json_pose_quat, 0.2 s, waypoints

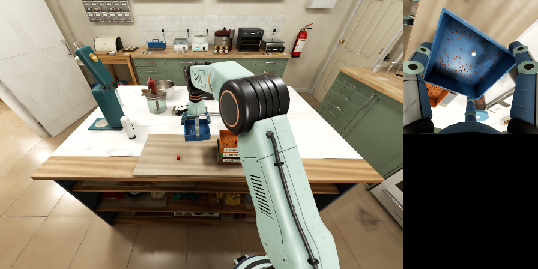R 585 -19 166, -1 0 -100, 96 -29 -1, 136, tips 0 -75 149, 66 38 148, -67 37 148. Base. Camera 49 178 629, 68 -29 -67, -39 -92 0
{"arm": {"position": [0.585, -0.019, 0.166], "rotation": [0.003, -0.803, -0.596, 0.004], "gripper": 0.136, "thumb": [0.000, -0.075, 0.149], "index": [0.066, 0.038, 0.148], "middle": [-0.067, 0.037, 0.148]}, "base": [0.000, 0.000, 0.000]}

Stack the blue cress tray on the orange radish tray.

{"arm": {"position": [0.576, -0.032, 0.174], "rotation": [0.004, -0.847, -0.531, 0.004], "gripper": 0.121, "thumb": [0.000, -0.067, 0.151], "index": [0.052, 0.031, 0.152], "middle": [-0.053, 0.030, 0.152]}}
